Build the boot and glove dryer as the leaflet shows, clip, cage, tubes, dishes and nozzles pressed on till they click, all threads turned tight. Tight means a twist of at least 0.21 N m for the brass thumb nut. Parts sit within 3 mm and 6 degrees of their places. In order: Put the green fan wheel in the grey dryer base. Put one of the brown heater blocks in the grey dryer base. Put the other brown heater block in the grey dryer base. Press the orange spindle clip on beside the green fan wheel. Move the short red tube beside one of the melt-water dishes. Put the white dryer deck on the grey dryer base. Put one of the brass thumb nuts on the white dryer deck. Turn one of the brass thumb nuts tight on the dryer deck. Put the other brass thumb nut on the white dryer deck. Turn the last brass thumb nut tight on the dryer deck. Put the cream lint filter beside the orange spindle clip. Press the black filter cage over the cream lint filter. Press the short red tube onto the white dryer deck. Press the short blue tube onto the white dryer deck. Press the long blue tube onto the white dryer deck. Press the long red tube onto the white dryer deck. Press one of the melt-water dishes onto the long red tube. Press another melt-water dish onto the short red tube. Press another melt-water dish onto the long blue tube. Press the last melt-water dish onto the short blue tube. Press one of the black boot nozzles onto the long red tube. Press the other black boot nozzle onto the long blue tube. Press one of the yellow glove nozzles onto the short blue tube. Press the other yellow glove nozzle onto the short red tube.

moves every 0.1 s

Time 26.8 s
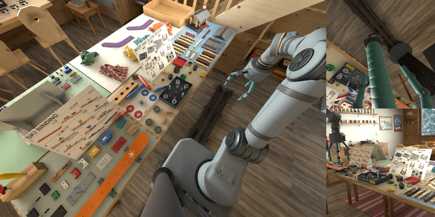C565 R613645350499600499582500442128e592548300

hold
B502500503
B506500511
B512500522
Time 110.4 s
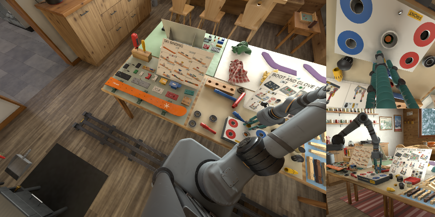C565 R650691309500600499426499433035e629565291

R500500500500448501500
R499500500500447501500
R500500500501447500500
R500500500501448500500
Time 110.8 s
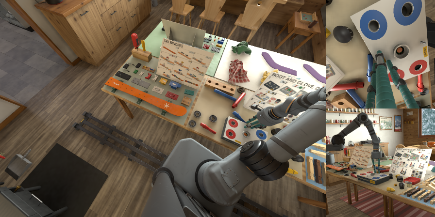C565 R650691309500600499498499400035e630565290

R500500499500447500500
R500500500500447500500e501503493
R500500500500447501500
R500500499500448501500
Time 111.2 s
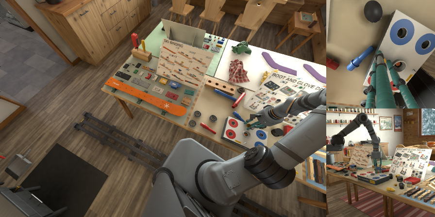C565 R650691309499600499572500430035e630566288

R500500500500448500500
R500500501500447500500
R500500500500447500500
R500500500500447500500
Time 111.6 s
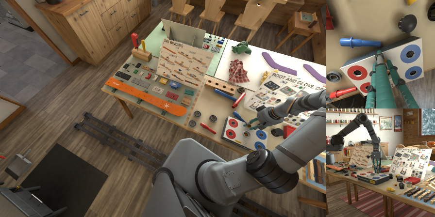C565 R650691309499600499600501504035e630566286

R500500500500447500500
R500500500500448500500
R500500500500448500500
R500500500500447501500
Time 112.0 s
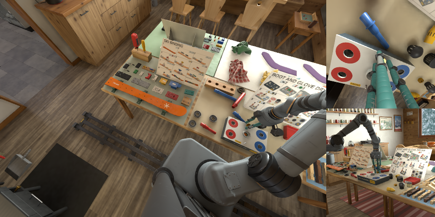C565 R650691309500600500566501575035e630567285

R500500500500451500500
R501500500500470500500
R500500500500490500500
hold
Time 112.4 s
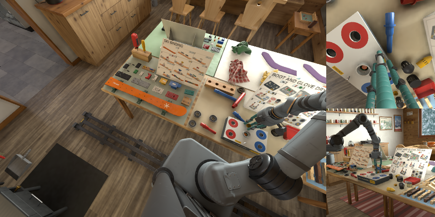C565 R650691309499600500524501597035e630567285

R500500500500500500479
hold
hold
hold
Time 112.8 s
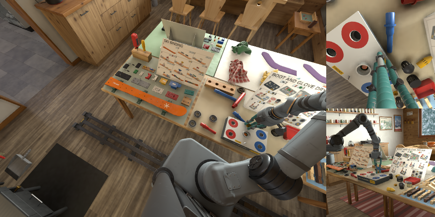C565 R650691309499600499524501597026e630567285

hold
hold
hold
hold
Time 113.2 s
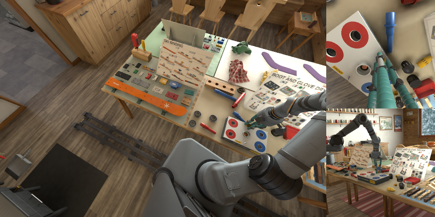C565 R650691309499600499524501597025e630567285

R500500501500504500500
R500500501500523500500
R500500501500543500500
R500500501500551500500
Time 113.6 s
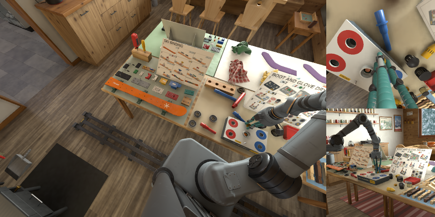C565 R650691309499600499556501583025e630567285

R500500501500553500500
R500500501500553500500
R500500501500553500500
R500500500500553500500
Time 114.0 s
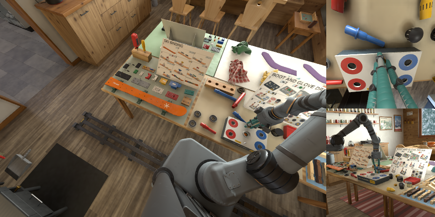C565 R650691309499600499599501516025e630566287

R500500500500553500500
R500500500500552500500
R500500500500552500500
R500500500500553500500
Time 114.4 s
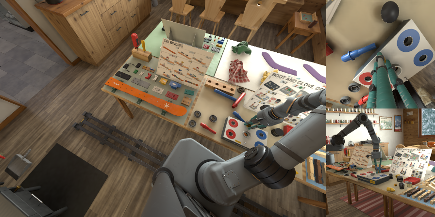C565 R650691309499600500580500440025e630566288

R500500500500553500500
R500500500500553500500
R500500500500553500500
R500500499500553500500
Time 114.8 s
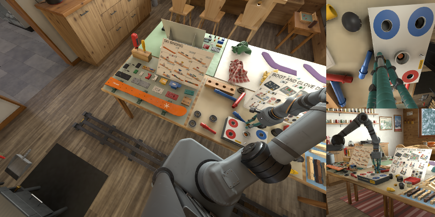C565 R650691309499600500511500401025e630565290

R500500499500553500500
R500500499500553500500
R500500499500553500500e500500500
R500500499500553500500
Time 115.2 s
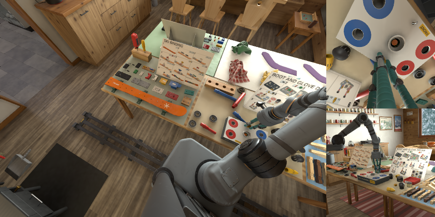C565 R650691309499600500435499424025e630565290

R500500499500553500500
R500500499500553500500
R499500500500553500500
R499500500500552500500
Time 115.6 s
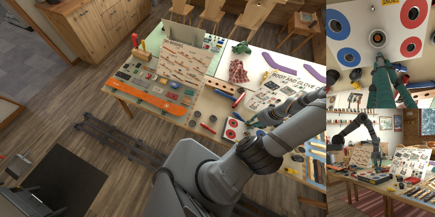C565 R650691309499600499400499496025e629565292

R499500500500549500500
R499500500500530500500
R499500500500510500500
hold
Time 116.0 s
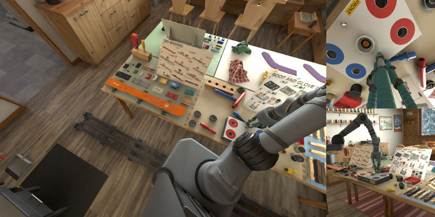C565 R650691309499600499409500542025e628565293

hold
R499500500500500500510
hold
hold
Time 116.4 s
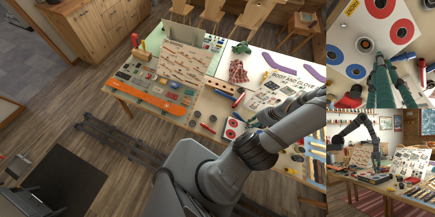C565 R650691309499600499409500542034e629565293

hold
R501500500500496500500
R501500500500477500500
R501500500500457500500
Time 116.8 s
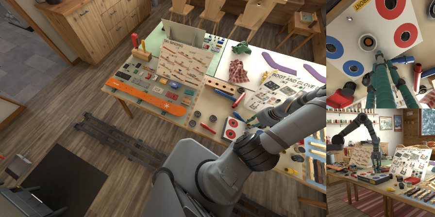C565 R650691309499600499402500519035e629565292

R500500500500448500500
R500500500500447500500
R500500500500447500500
R500499501500447501500
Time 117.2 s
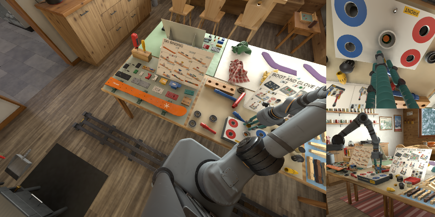C565 R650691309500600499419499441035e629565292

R500499501500447501500
R500500500501448501500
R500501499501448500500
R500500500500447500500
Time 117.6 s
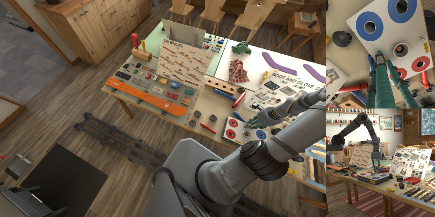C565 R650691309500600500487499401035e630565290

R500500500500447500500
R500500500500447500500
R500500500500447500500
R500500500500447501500
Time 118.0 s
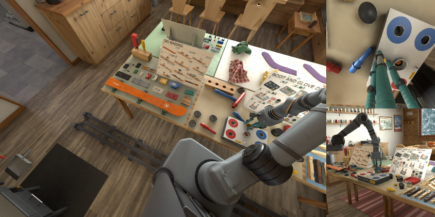C565 R650691309500600499564500423035e630565289

R500500500500447501500
R500500500500447500500
R500500500500447500500
R500500500500447500500e500503493
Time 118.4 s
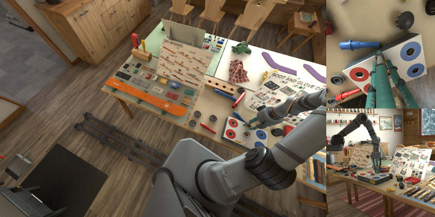C565 R650691309499600499600501494035e630566287

R500500500500448500500
R500500499500447500500
R500500500500447501500
R500500501500447501500
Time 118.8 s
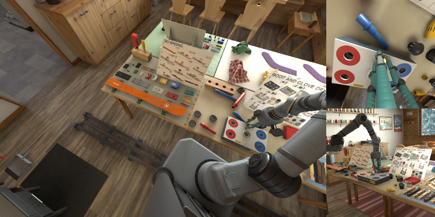C565 R650691309499600499573501569035e630567285

R501500500500447500500
R500500500500451500500
R499500500500470500500
R500500500500490500500
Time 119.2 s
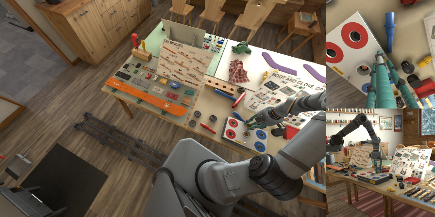C565 R650691309499600499524501597035e630567285

hold
R500500500500501500479
hold
hold
hold
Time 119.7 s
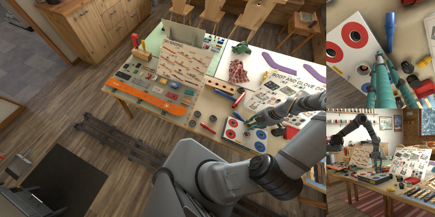C565 R650691309499600499524501597035e630567285

hold
hold
hold
hold
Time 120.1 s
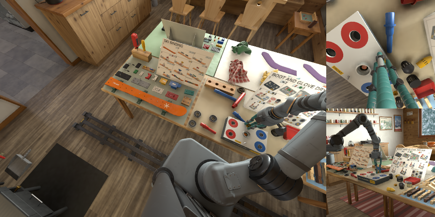C565 R650691309499600499524501597026e630567285

hold
hold
R500500500500503500500
R500500500500522500500
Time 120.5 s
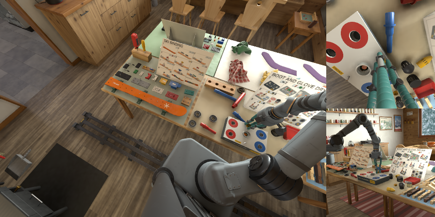C565 R650691309499600499526501597025e630567285

R500500500500543500500
R500500500500552500500
R500500500500553500500
R500500500500552500500
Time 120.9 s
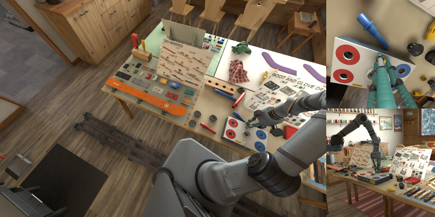C565 R650691309499600499584501555025e630567286

R500500500500553500500
R500500500500553500500
R500500501500553500500
R500500501500553500500
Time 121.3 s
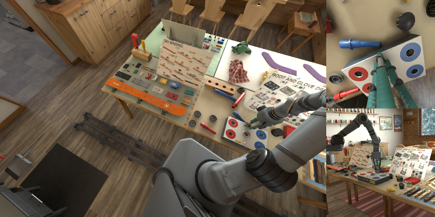C565 R650691309499600499597501477025e631566287

R500500501500553500500
R500500501500553500500
R500500501500552500500
R500500501500552500500
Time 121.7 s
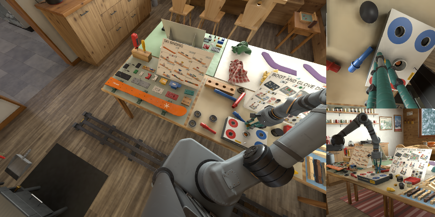C565 R650691309499600500550500413025e630566289

R501500501500553500500
R501500500500553500500
R501500500500553500500
R501500500500553500500
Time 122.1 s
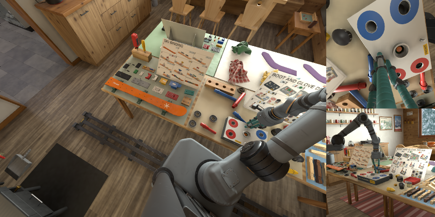C565 R650691309499600500471500404025e630565290

R501500500500553500500
R501500500500553500500
R501500500500553500500
R501500500500553500500e501501500
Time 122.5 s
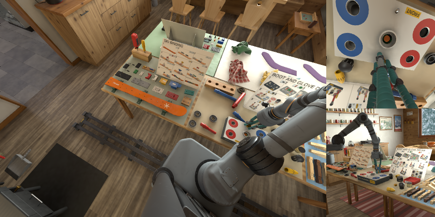C565 R650691309499600500411499455025e630565292

R501500500500553500500
R501500499500553500500
R501500499500549500500
R501500499500530500500
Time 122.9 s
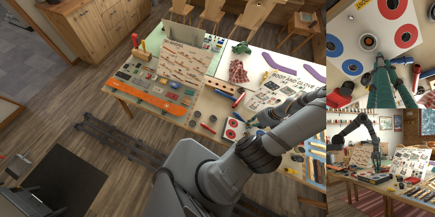C565 R650692309499600500405500533025e629565292

R501500499500510500500
hold
hold
R501500499500500500510
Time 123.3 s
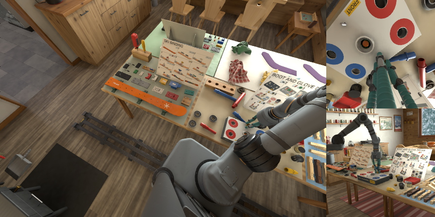C565 R650692309499600499409500541025e629565292

hold
R501500499500499500500
hold
hold
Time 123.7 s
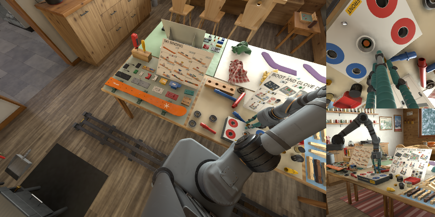C565 R651692309499600500409500541035e629565292

hold
R499500500500488500500
R499500500500466500500
R500500500500451500500
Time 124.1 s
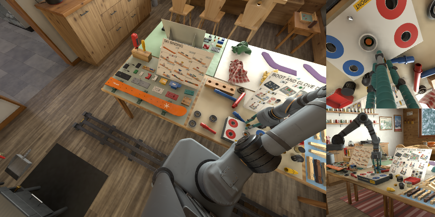C565 R650692309500600499402500518035e629565292

R500500500500447500500
R500500500500447500500
R500500500500447501500
R500500500500447501500
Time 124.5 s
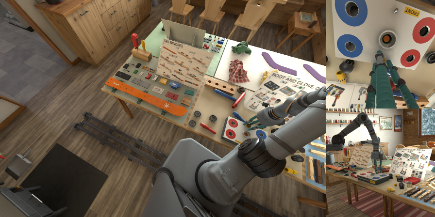C565 R650692309499600499420499440035e630565291

R500500500500447500500
R500500500500447500500
R500500500500447500500
R500500500500448501500
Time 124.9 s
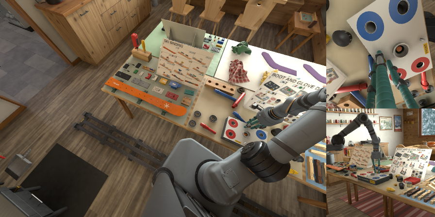C565 R650692309500600499489499401035e630565290

R500500500500447501500
R500500500501447500500
R500500500501447500500
R500500500500447500500
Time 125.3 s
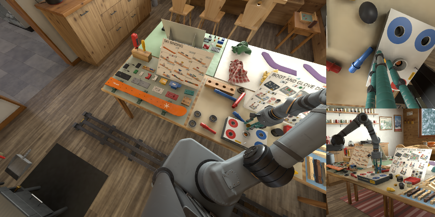C565 R650692309500600500565500424035e630566288

R500500500500447500500
R500500500500447500500
R500500500500447500500
R500500500500447500500
